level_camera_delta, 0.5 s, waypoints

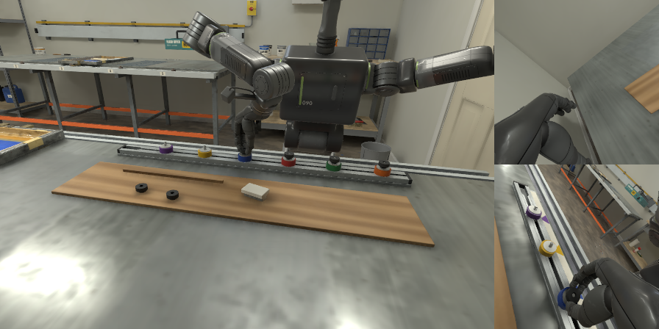R 1 291 728, 0 100 0, -44 0 90, 19, tips 15 30 124, 24 65 125, 6 63 125, -10 43 56, -22 41 51. L 563 4 581, 0 100 0, 20 0 98, 96, tips 15 12 123, 21 -106 124, 4 -106 125, -13 -107 122, -28 -104 102. Base. Camera 337, 1 42 91, 100 -2 0

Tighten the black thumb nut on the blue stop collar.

R500500500500460500507t499496500i501504500m500505500r500500500l501500501 L500500500500500500500 B500500500
